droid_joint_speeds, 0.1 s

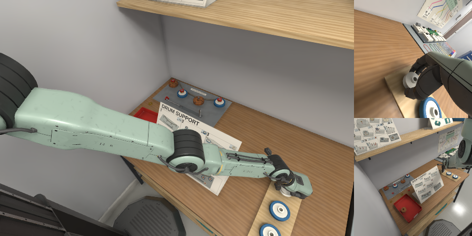R joints 48 46 21 -13 -30 20, 571 -551 37, 0 0 -100, 52 -86 0, 49, tips 20 21 149, 31 89 150, 8 90 150, -13 48 79. Torso joints 821. Base. Camera 123 -403 855, 45 47 -76, 62 -77 -10

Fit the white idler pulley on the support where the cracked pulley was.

[0.00, -0.02, 0.03, 0.01, -0.02, -0.01, 0.71, 0.000, 0.035, -0.001, 0.000, -0.018, -0.002, 0.000, -0.021, -0.001, 0.000, 0.000, 0.000, 0.000, 0.000, 0.000, 0.00]
